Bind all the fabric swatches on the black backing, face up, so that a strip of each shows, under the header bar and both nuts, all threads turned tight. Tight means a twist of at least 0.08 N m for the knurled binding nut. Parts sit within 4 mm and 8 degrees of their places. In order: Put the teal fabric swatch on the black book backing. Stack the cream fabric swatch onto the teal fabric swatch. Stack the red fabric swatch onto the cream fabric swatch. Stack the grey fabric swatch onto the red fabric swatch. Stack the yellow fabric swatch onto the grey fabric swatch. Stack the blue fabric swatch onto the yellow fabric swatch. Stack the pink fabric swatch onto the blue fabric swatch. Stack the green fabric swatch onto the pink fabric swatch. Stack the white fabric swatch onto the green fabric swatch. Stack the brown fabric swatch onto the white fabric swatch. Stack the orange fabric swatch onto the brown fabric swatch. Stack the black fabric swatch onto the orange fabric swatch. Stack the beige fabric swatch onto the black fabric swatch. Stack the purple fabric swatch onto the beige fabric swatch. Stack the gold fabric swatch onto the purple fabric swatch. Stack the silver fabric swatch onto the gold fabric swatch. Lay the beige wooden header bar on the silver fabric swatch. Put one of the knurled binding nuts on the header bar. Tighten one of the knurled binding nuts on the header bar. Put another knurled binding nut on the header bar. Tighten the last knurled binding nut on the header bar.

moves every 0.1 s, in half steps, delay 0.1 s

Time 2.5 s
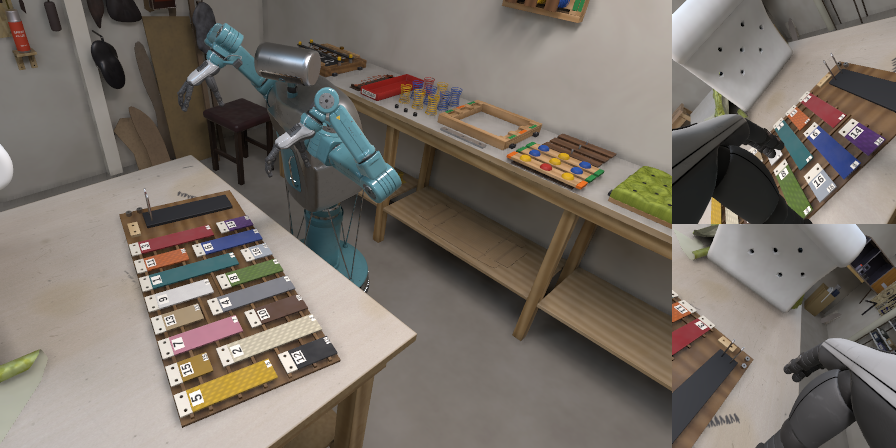C536 R399648611500600500409500458096t515488623i521606624m504606625e401619690 L473665548500600500591500542096t515512623i521394624m504394625e540672544

hold
R500496500 L500496500
R502486501e494502493 L502486501e492494494
R504474501e491498490 L502474501e489484491
R504462501e495486491 L502464501e494470493
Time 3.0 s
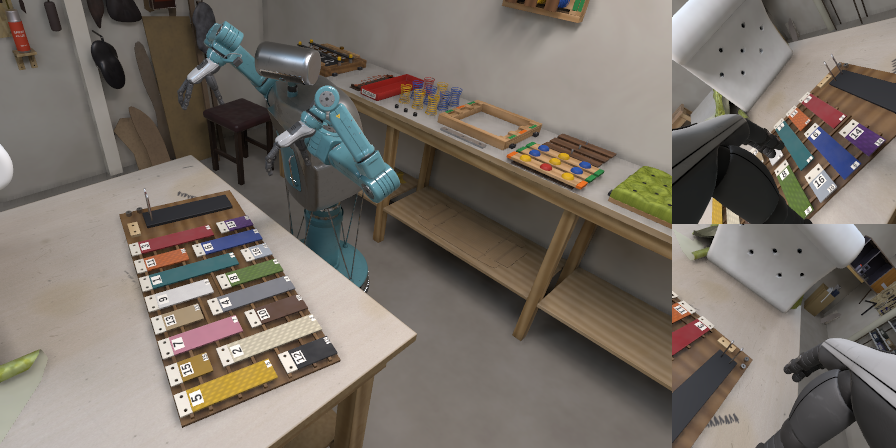C536 R400645612500600500409500458096t515488623i521606624m504606625e400619689 L473662548500600500591500542096t515512623i521394624m504394625e538670542

R502452501499500502500e502478491 L502454501500500500500e495460495
R502444501e506476490 L502446501e490454494
R500448500e508474492 L500448500e493452496
R500454500e509472493 L500454500e500454500
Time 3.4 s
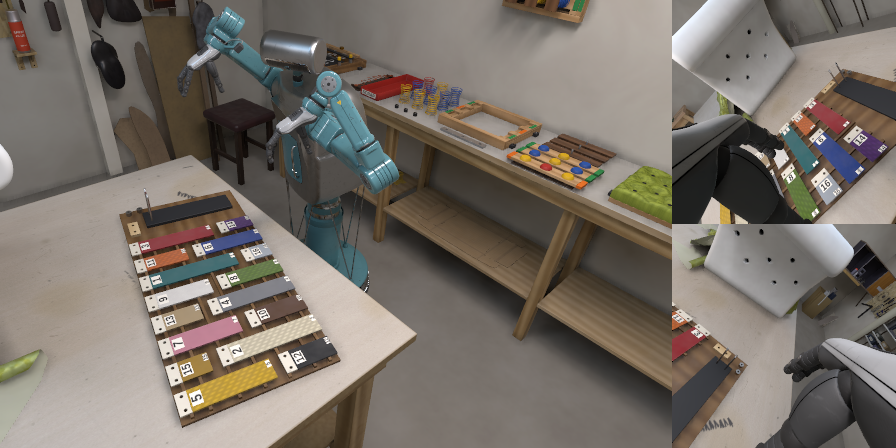C536 R400633612499600499409499458096t515488623i521606624m504606625e402614687 L473652548500600500591500542096t515512623i521394624m504394625e536660541

R500462500e507472496 L500460500e507460502
R500462500e508470498 L500460500499500502500e507460504
R500460500e510470497 L500458500e507458502
R500464500e508472498 L500464500500500500500e507460502
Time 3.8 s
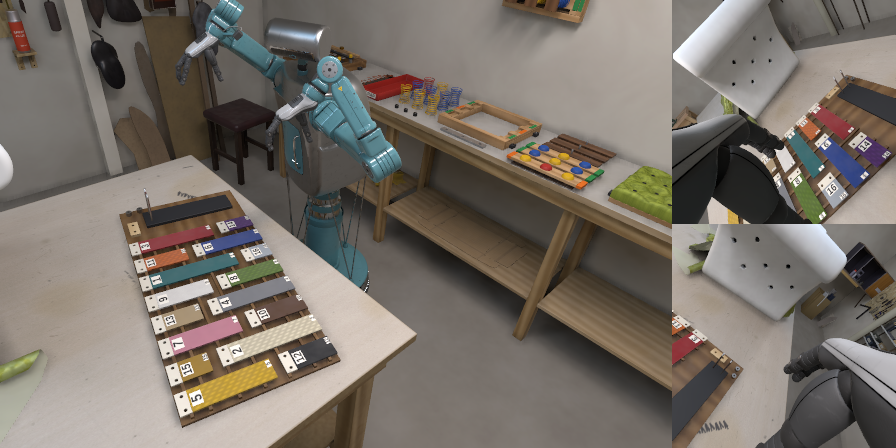C536 R400625612499600499409499458096t515488623i521606624m504606625e403608686 L474643548499600499591501542096t515512623i521394624m504394625e537651542

R500462500e507472496 L498464501e505458503
R498460499e509470495 L498460501e507456502
R499458498e509470495 L500458500e507454502
R500460500e507470496 L499460498e507456504
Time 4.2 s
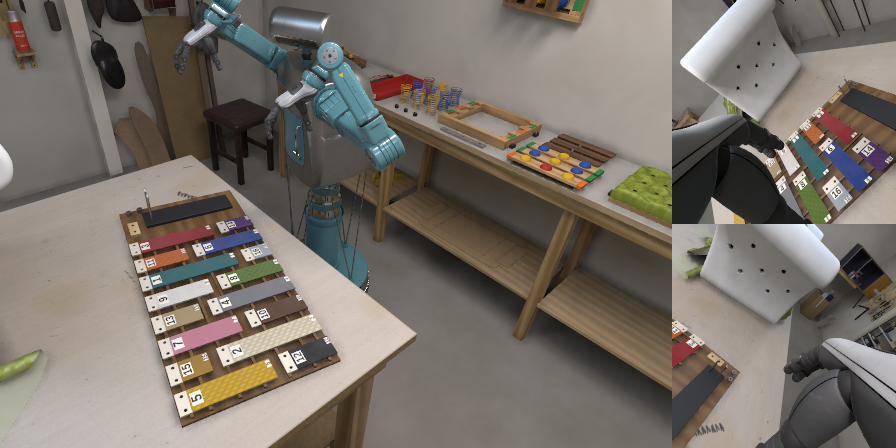C536 R400616612499600499409499458096t515488623i521606624m504606625e405601686 L473634548500600500591500542096t515512623i521394624m504394625e539642542

R498458501e509470495 L499456498e507452504
R498462501e509472493 L498460501e507456502
R498466499e507476494 L498464501e505460503
R498468499502500499500e506478492 L498466499e505462503
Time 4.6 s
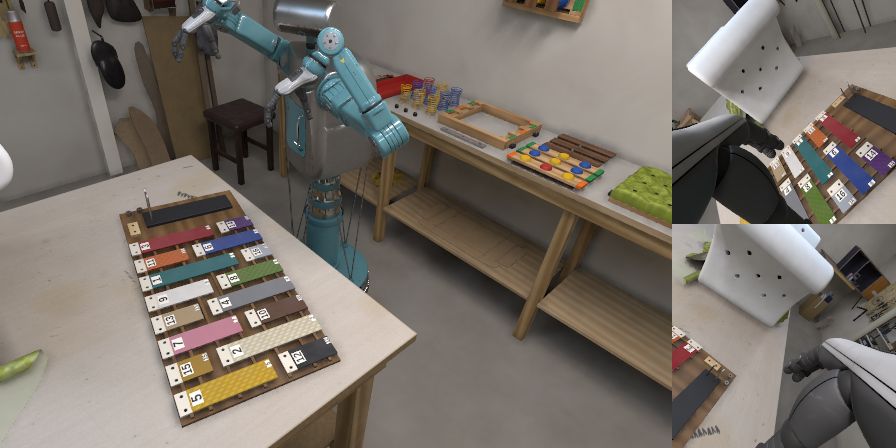C536 R400607612499600500409499458096t515488623i521606624m504606625e407596685 L473625548500600500591500542096t515512623i521394624m504394625e540632543

R498468499e506478492 L498468499e507462502
R498474499e500484494 L498474501e507466504
R498486499499500498500e498496492 L498484501e505478503
Re498506492 L498494499500500500500
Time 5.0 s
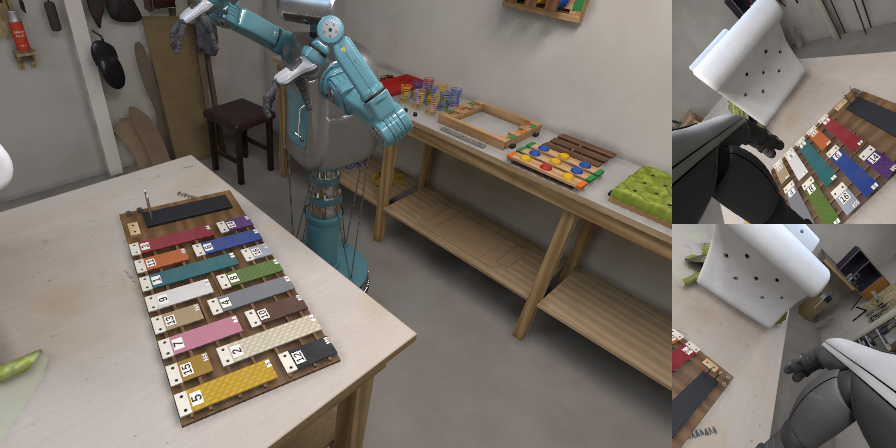C536 R400603612500600500409500458096t515488623i521606624m504606625e407592683 L473620548500600500591500542096t515512623i521394624m504394625e541625544

hold
hold
hold
hold
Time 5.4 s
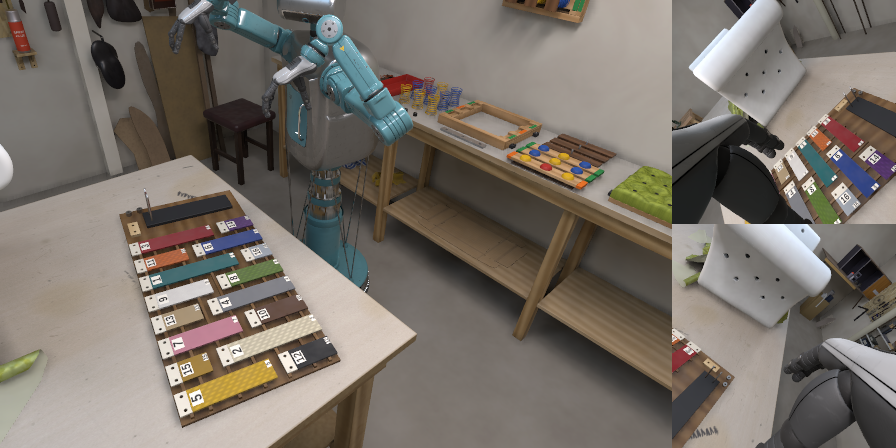C536 R399603611500600500409500458096t515488623i521606624m504606625e407593682 L473621548500600500591500542096t515512623i521394624m504394625e541626544

B500501502
B502504508
B505509517
B508515527
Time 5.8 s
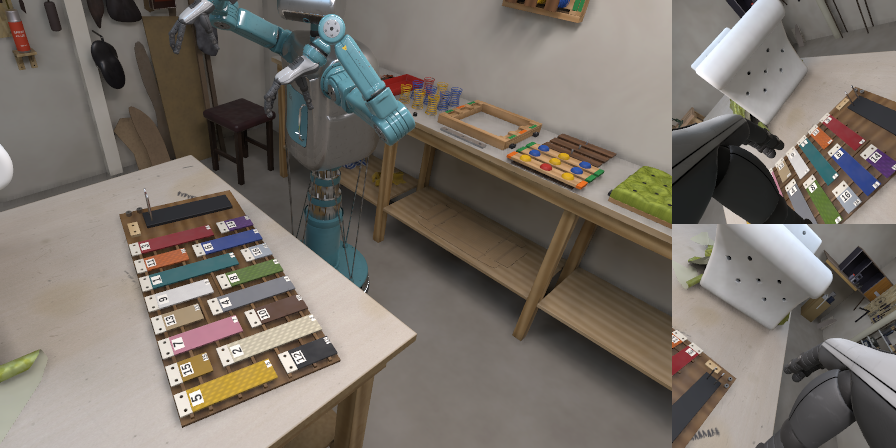C536 R401603607500600500410500455096t515488623i521606624m504606625e407593678 L476620546500600500589500545096t515512623i521394624m504394625e545625543

B510520537
B512525547
B514530555
B516534562
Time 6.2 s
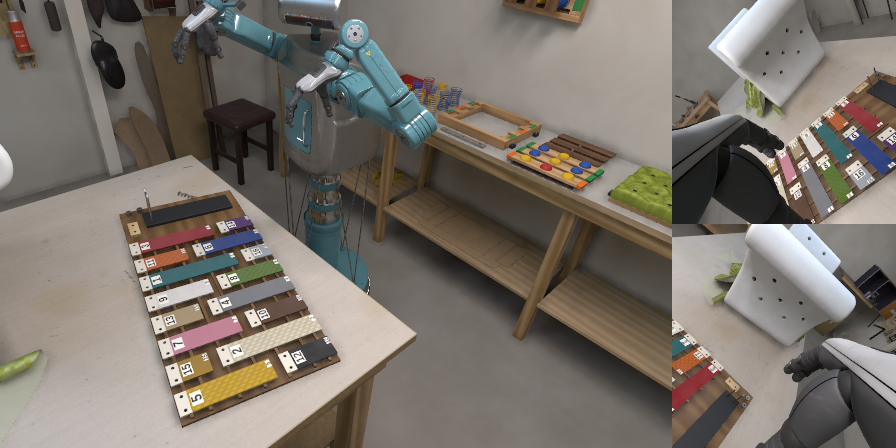C536 R413603578500600500419500442096t515488623i521606624m504606625e408593653 L497620529500600500581500558096t515512623i521394624m504394625e562625538

B518536567
B518539572
B519541576
B519542578
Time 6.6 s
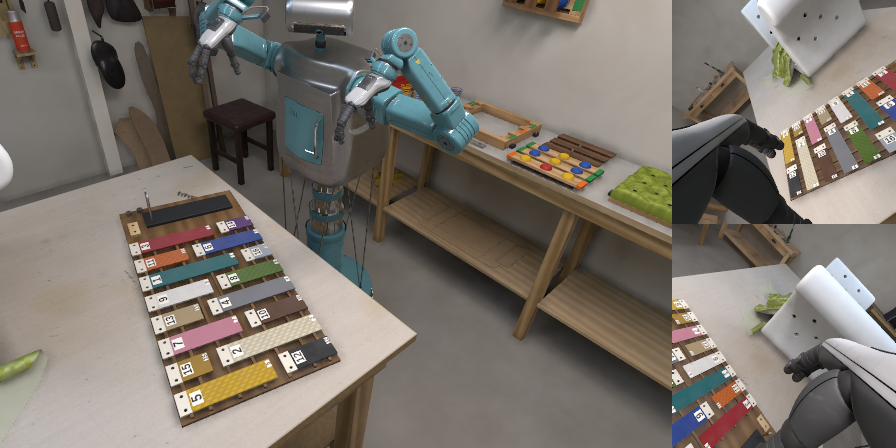C536 R434603546500600500432500427096t515488623i521606624m504606625e415593614 L526620514500600500568500573096t515512623i521394624m504394625e591626536

B519543578
B519542577
B519541576
B518539573
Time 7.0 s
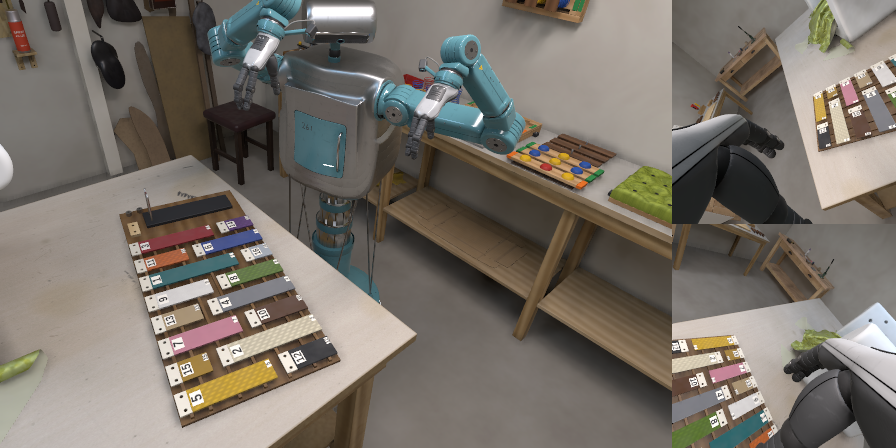C536 R473603510500600500454500411096t515488623i521606624m504606625e433593575 L569620504500600500546500589096t515512623i521394624m504394625e623626541

B517537568
B516533561
B514529554
B512525547
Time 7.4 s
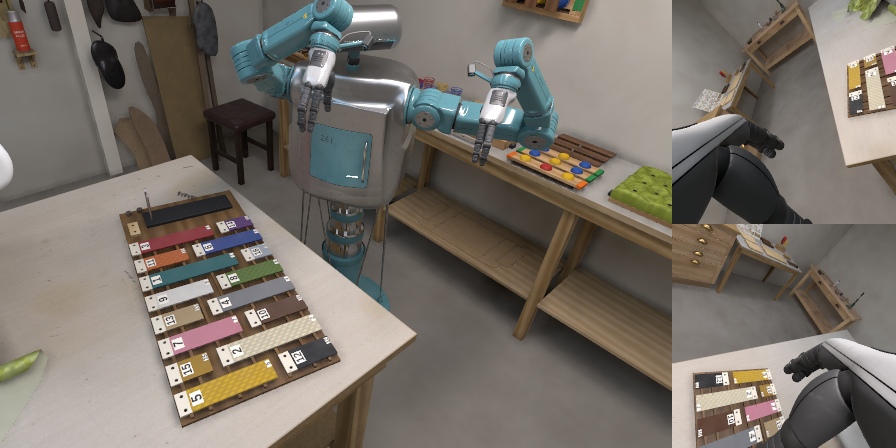C536 R500603493500600500469500405096t515488623i521606624m504606625e454593548 L597621503500600500531500595096t515512623i521394624m504394625e647626550

B510520538
B508515528
B505510518
B502504508
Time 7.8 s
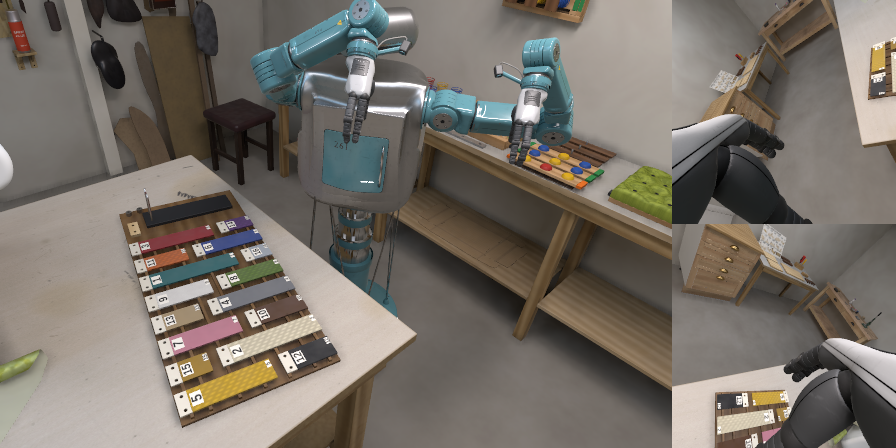C536 R517603486500600500478500403096t515488623i521606624m504606625e466593536 L612621505500600500522500597096t515512623i521394624m504394625e658626557

B506496502
B517487500
B529478500
B535474500
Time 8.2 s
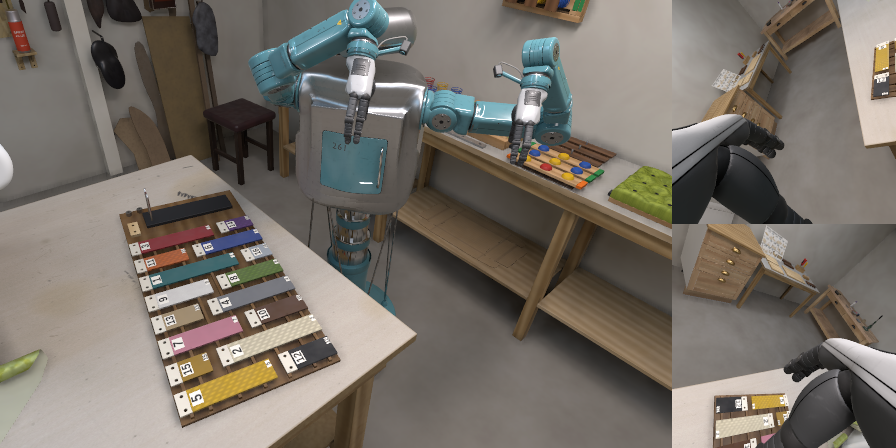C536 R512603481500600500478500402096t515488623i521606624m504606625e460593530 L607620500500600500522500598096t515512623i521394624m504394625e652626552

L495500497502500499500 B533476501
B524483501
B511493501
hold
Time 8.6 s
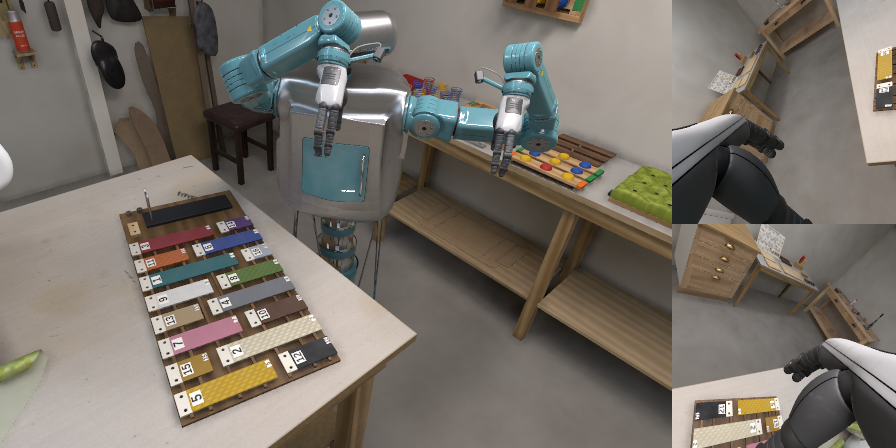C536 R500603471501600500478501402096t515488623i521606624m504606625e450593521 L595620491500600501522499598096t515512623i521394624m504394625e642625543

hold
L502500501
hold
hold
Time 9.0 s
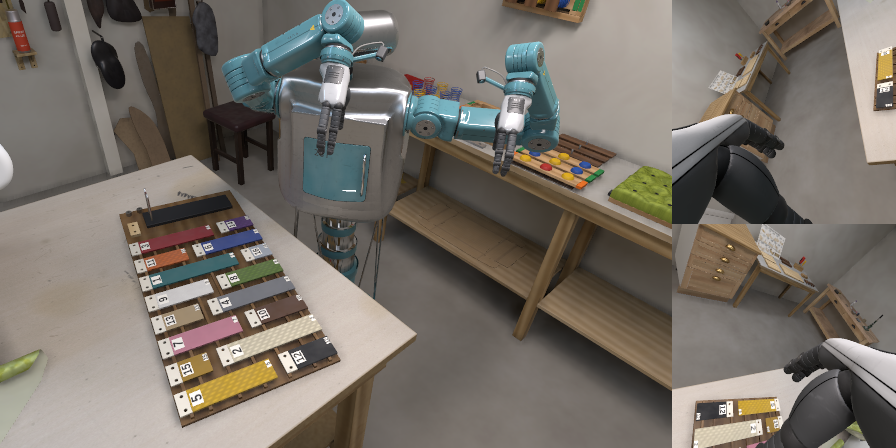C536 R502603472500600500478500402096t515488623i521606624m504606625e451593522 L597620492500600500522500598096t515512623i521394624m504394625e642625543

hold
hold
hold
hold
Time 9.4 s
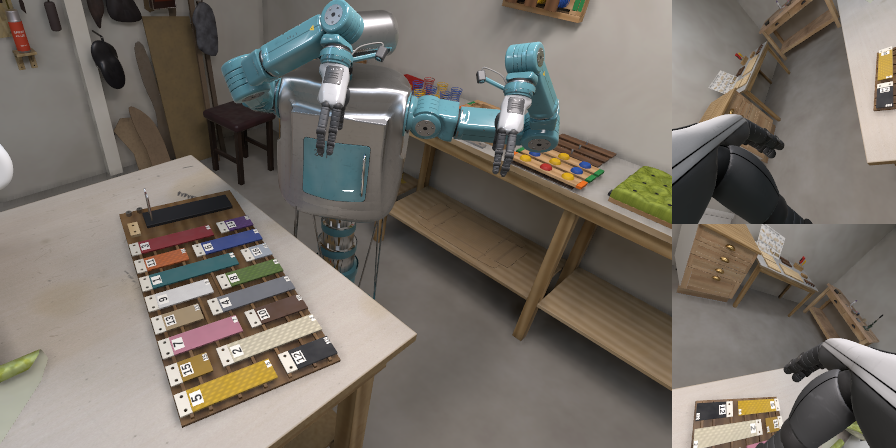C536 R502603472500600500478500402096t515488623i521606624m504606625e450593522 L597620492500600500522500598096t515512623i521394624m504394625e642625543

hold
R498504499502498499500
R495510495503494497500
R492518492507490494500
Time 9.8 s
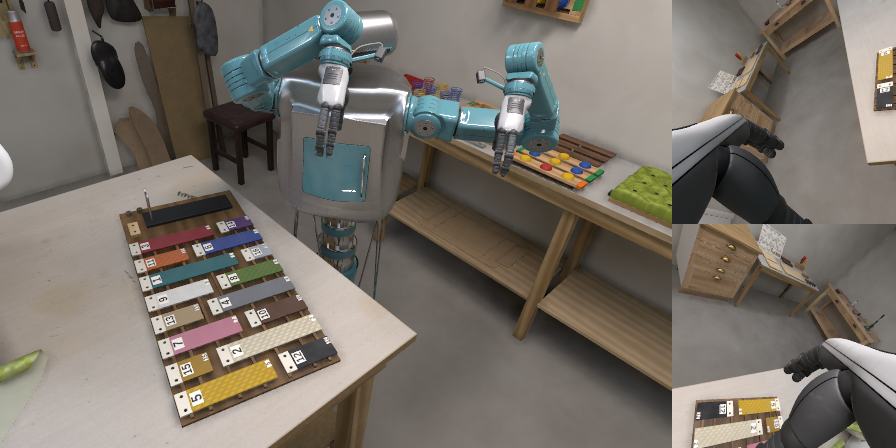C536 R501604472501600501480502402096t515488623i521606624m504606625e449594521 L597620492500600500522500598096t515512623i521394624m504394625e642625543

R487526489509486493500e481536485
R481534485510482491500
R474542482513478488500
R468548482513474486500e460560484
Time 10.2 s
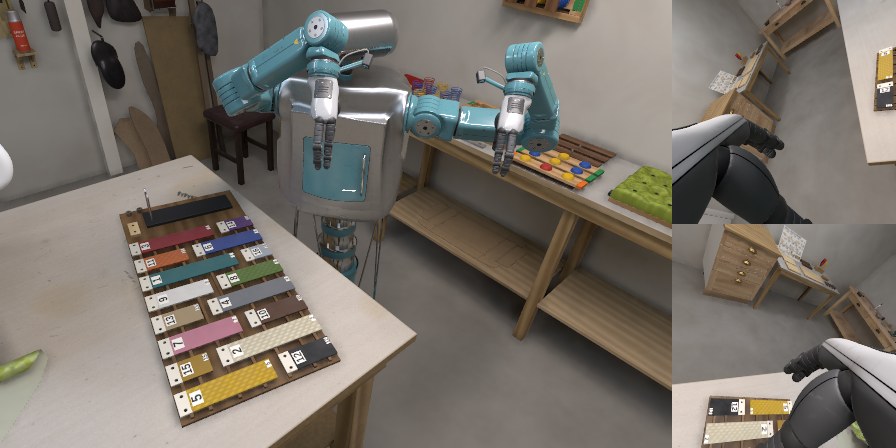C536 R498611469507599510493510401096t515488623i521606624m504606625e444602518 L597620492500600500522500598096t515512623i521394624m504394625e642625543

R464554481512474482500e460576484
R457562479509474481500e457584487
R448570479509472479500e451590495
R441578481507472479500e451598503
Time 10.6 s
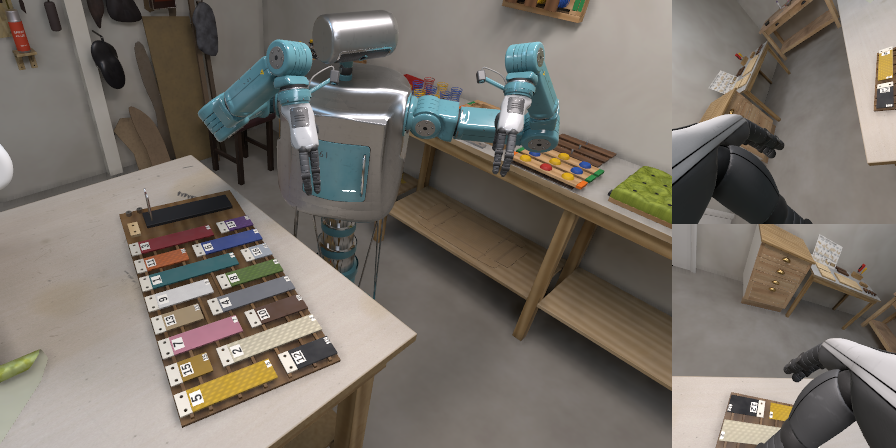C536 R489624465517597519515517403096t515488623i521606624m504606625e434620516 L597620492500600500522500598096t515512623i521394624m504394625e642625543

R432584482502476479500e449602512
R425592486498480480500e448608523
R416600490496482480500e449610533
R408604497493484481500e450610545
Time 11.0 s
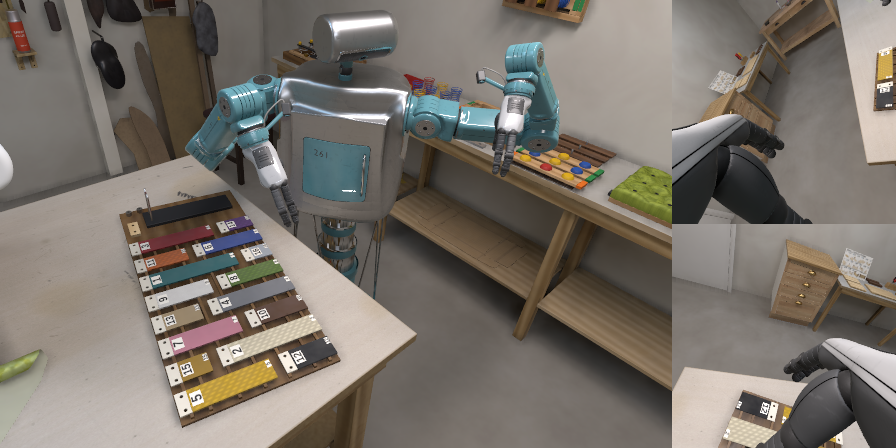C536 R472645462530593523535512407096t515488623i521606624m504606625e423642520 L597620492500600500522500598096t515512623i521394624m504394625e642625543

R402608507491488484500e454608557
R399612516489492491500e457600568
R397614525488494495500e460592578
R395612534487496499500e462584586
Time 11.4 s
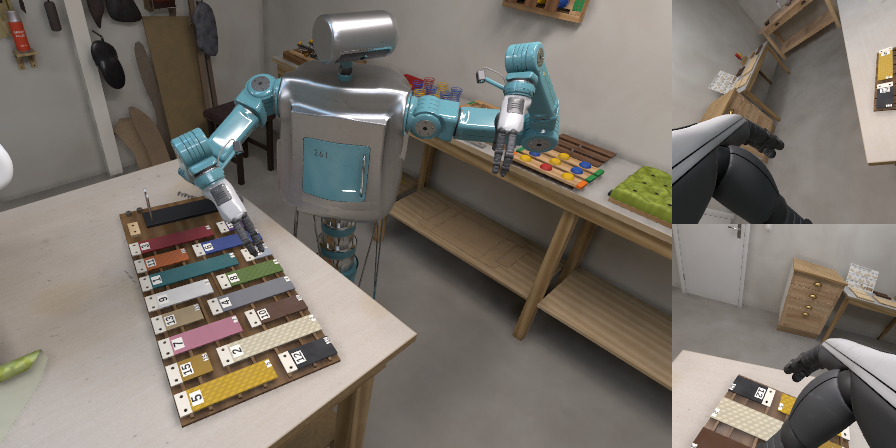C536 R453666465535592518540502408096t515488623i521606624m504606625e414664534 L597620492500600500522500598096t515512623i521394624m504394625e642625543

R394608545487498504500e464574591
R396602552486500510500e467562595
R400592559487500514500e470550594
R405582562490498517500e476538590
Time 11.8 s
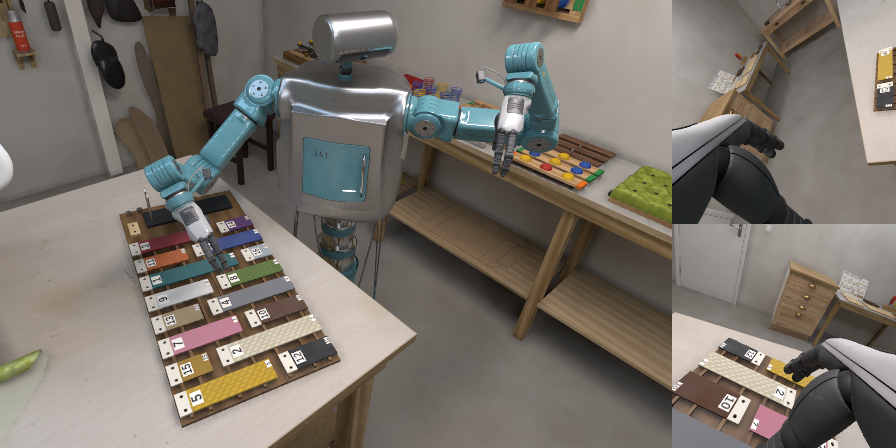C536 R430688475530595508541495409096t515488623i521606624m504606625e406678554 L597620492500600500522500598096t515512623i521394624m504394625e642625543

R412572564491496519500e478526585
R419562565493496521500e479518581
R426552562494496523500e481512574
R437542555496496522500e483506565
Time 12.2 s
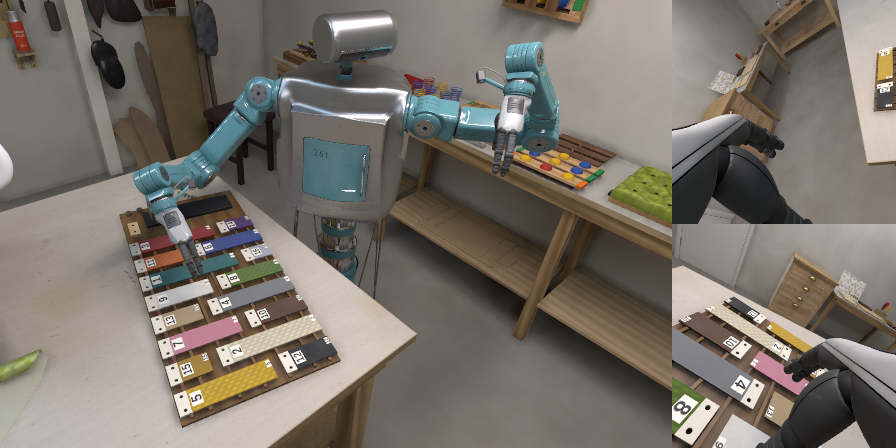C536 R412702488516599502544495410096t515488623i521606624m504606625e402683572 L597620492500600500522500598096t515512623i521394624m504394625e642625543

R445532549497496519500e487502556
R454524544499496517500
R464518535497496513500
R474512526499496511500
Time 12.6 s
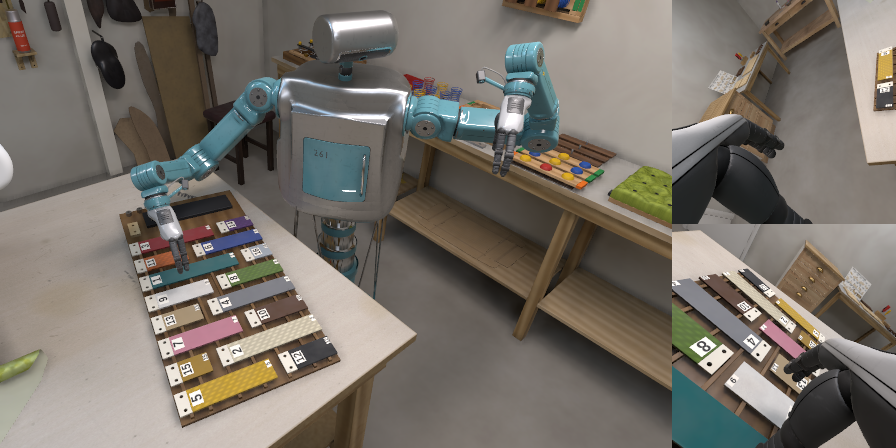C536 R401707497503600500547498412096t515488623i521606624m504606625e399683582 L597620492500600500522500598096t515512623i521394624m504394625e642625543

R482506518500496506500
R492504508501498504500
hold
hold
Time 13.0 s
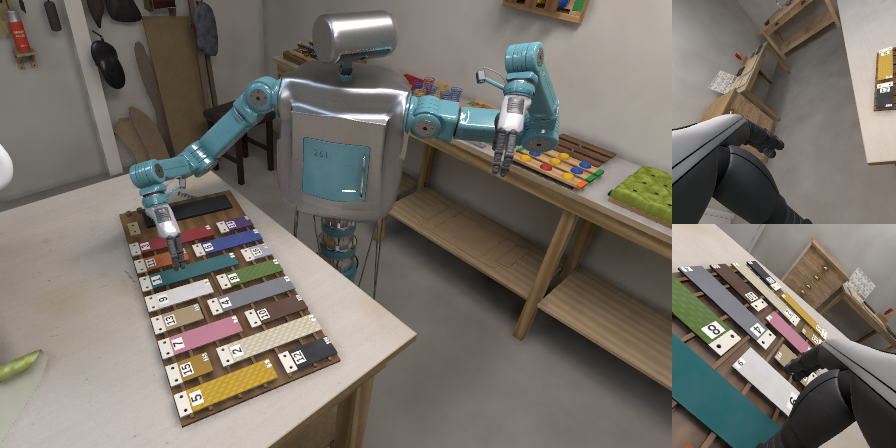C536 R399708499500600500548500412096t515488623i521606624m504606625e399682585 L597620492500600500522500598096t515512623i521394624m504394625e642625543

hold
R500514500t500505501i500495501m500495500
R502532499t500510501i500490501m500489500
R502550499t500511501i500488501m500488500
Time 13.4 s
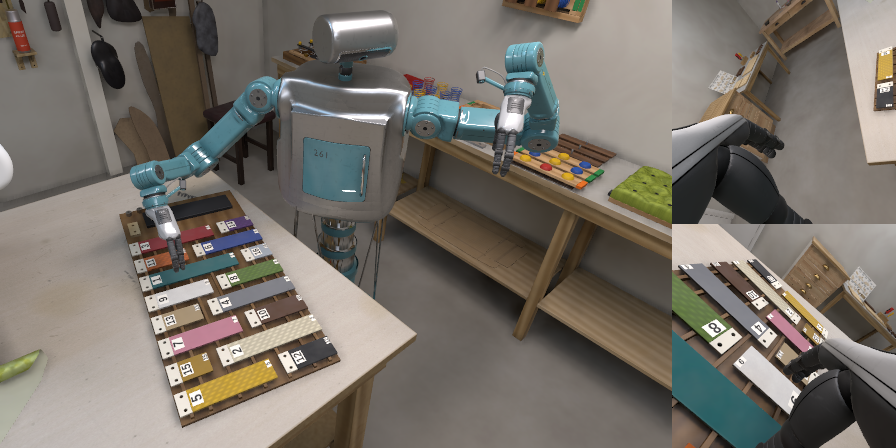C536 R399711499500600500548500412092t515493624i521600625m504601625e399683585 L597620492500600500522500598096t515512623i521394624m504394625e642625543

R502558499t500513500i500488500m500488500
R500550500t500503500i500499500m500499500
R500534500498502501500t500514501i500492501m500496500
R500518500t500504500i500497500m500496500
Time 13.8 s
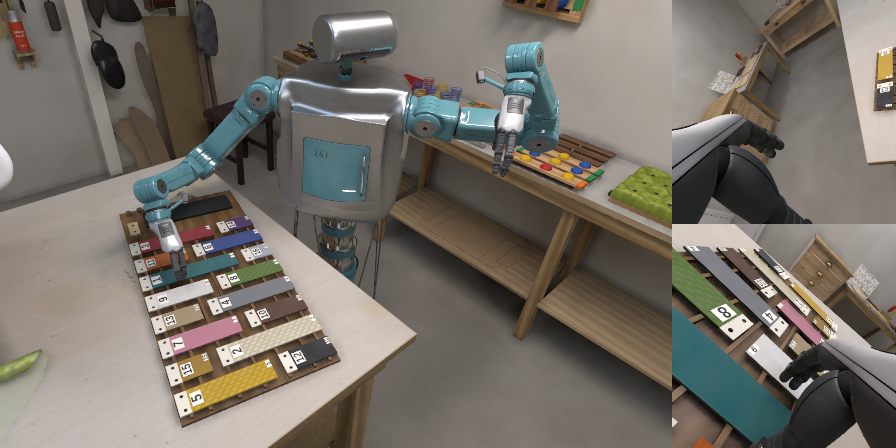C536 R399721499500600500548500412072t515504625i521591626m504593625e402686586 L597620492500600500522500598096t515512623i521394624m504394625e642625543

R501506502500500500500i500498500
R500500500i500500499m500497500
Rt500510500i500495500m500496500
R500500500t500499500i500500499m500499500
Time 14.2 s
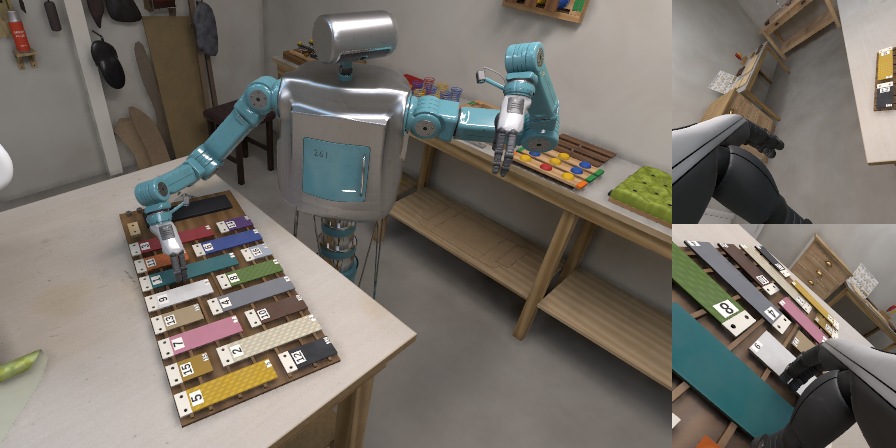C536 R399722499500600500548500412062t515509625i521586626m504587625e402686587 L597620492500600500522500598096t515512623i521394624m504394625e642625543

R500506500i500501500
R501514502i500502500
R501520502t500498500
R500522500
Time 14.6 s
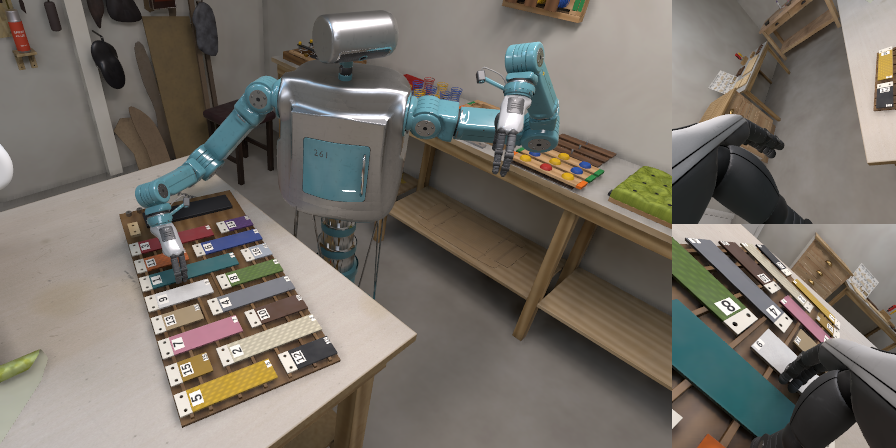C536 R399725500500600500548500412065t515507625i521587626m504587625e403686587 L597620492500600500522500598096t515512623i521394624m504394625e642625543

R500520500
R500516500
R500510500
hold
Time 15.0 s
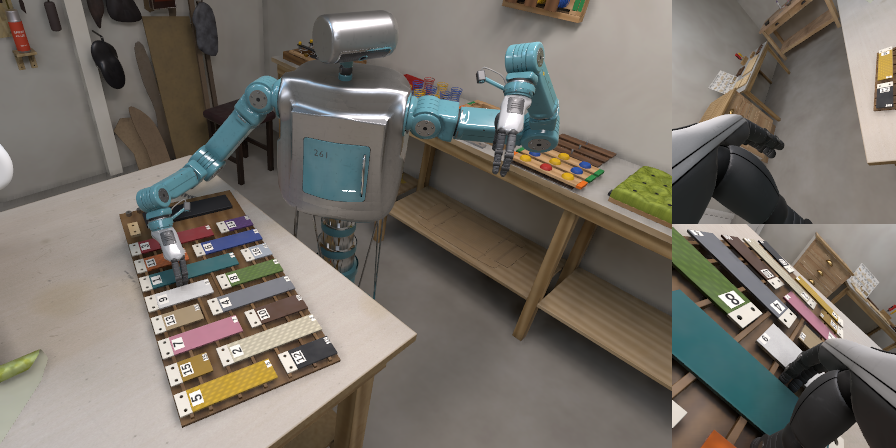C536 R399727499500600499548500412064t515507625i521587626m504586625e404687587 L597620492500600500522500598096t515512623i521394624m504394625e642625543

hold
R500500500t500502500i500498500m500497500
R500496500t500504500i500496500m500495500
R500494500i500496500
Rt500504500i500495500m500495500
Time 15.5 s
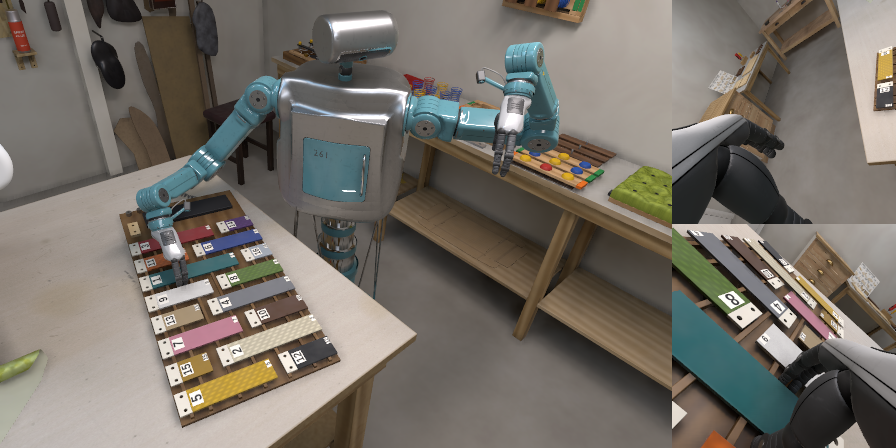C536 R399727499500600500548500412058t515510625i521583626m504582625e403687587 L597620492500600500522500598096t515512623i521394624m504394625e642625543

Rt500504500i500495500m500495500
Rt500499500i500495500m499500500
Rt500503500i500498500m500499500
Rt500514499i500493499m500496499
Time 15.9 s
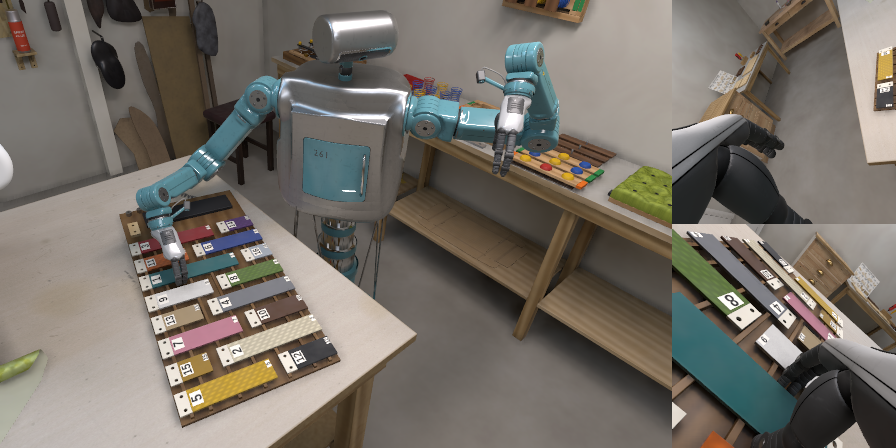C536 R399726499500600500548500412056t515509625i521580626m504581625e403687587 L597620492500600500522500598096t515512623i521394624m504394625e642625543

Rt501525496i500487498m500492498
Rt502527495i499484497m500491498
Rt502528495i499482497m500489498
hold
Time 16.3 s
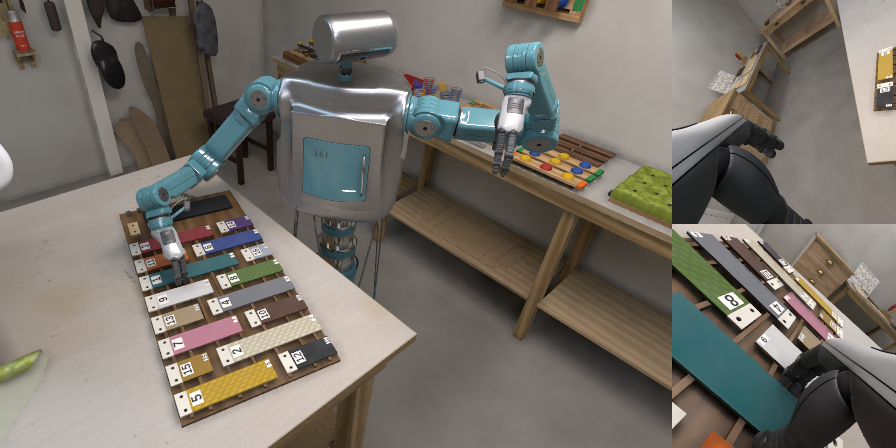C536 R399726499500600500548500412052t515512625i521579625m504580625e403687587 L597620492500600500522500598096t515512623i521394624m504394625e642625543

R500498500
R500494500
R500478500
R498458507e493494504
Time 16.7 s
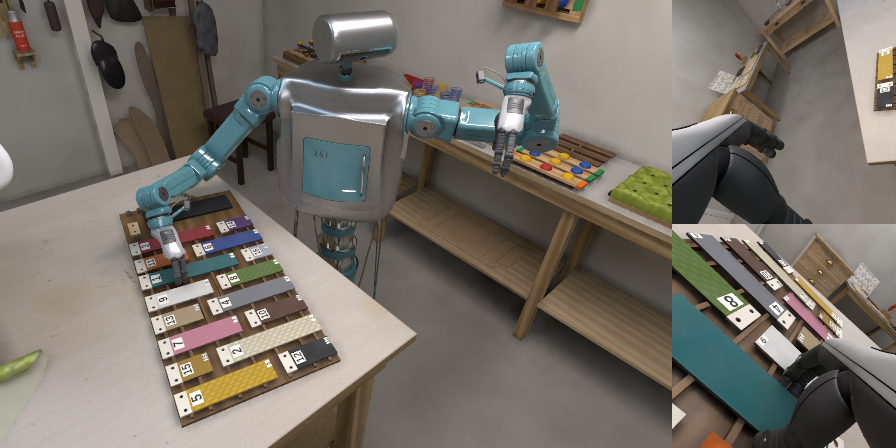C536 R399725499500600500548500412052t515512625i521579625m504579625e403686587 L597620492500600500522500598096t515512623i521394624m504394625e642625543

R491444534e489488526
R484442563
R478446585
R475450596
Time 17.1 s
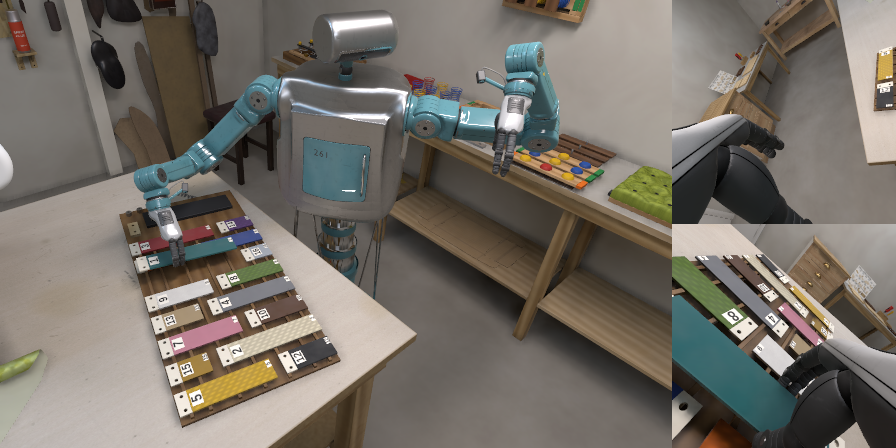C536 R396713511500600499548500412052t515512625i521579625m504579625e400683597 L597620492500600500522500598096t515512623i521394624m504394625e642625543

R474454601
R474454601e511486574
R474454601
R474456601
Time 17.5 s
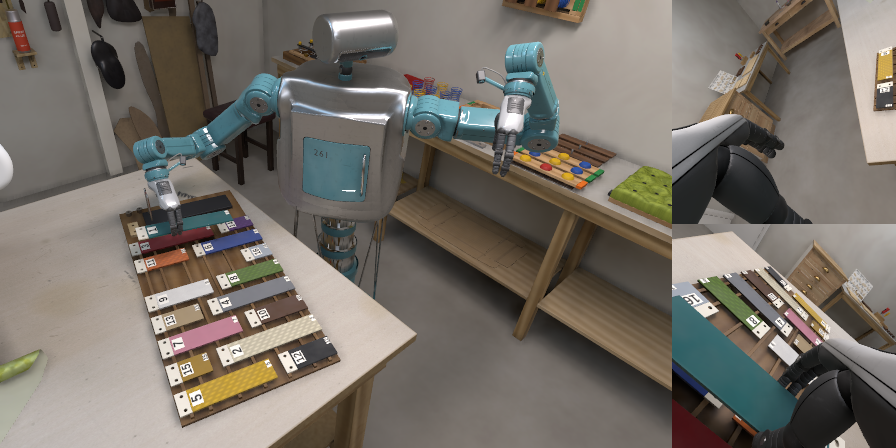C536 R390703532500600499548499412052t515512625i521579625m504579625e401679613 L597620492500600500522500598096t515512623i521394624m504394625e642625543

R474456601
R473456601
R473462603e520480557
R474470605e520470565
